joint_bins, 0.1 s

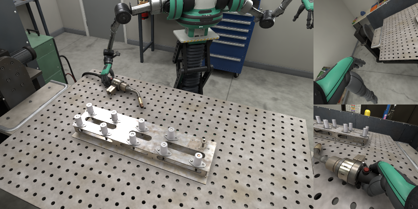R joints -17 86 -90 70 94 64 60, 60 -636 20, 37 29 -88, 72 -69 8, 9, tips 16 39 122, 20 70 124, 5 55 124, -12 79 121, -28 71 109. L joints 17 56 34 114 64 -111 3, 368 467 459, 0 0 -100, -100 0 0, 96, tips 15 12 123, 21 -106 124, 4 -106 125, -13 -107 122, -28 -104 102. Torso joints 441. Base. Camera 1398 -648 916, -74 19 -64, 24 97 0

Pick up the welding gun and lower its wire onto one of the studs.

128 134 128 136 131 127 124 0 128 128 128 128 128 128 128 128 128 128 128 128 128 128 128 128 128 128 128 128 128 128 255 128 128 128 128 128 128 128 128 128 128 128 128 128 128 128 128 128 128 128
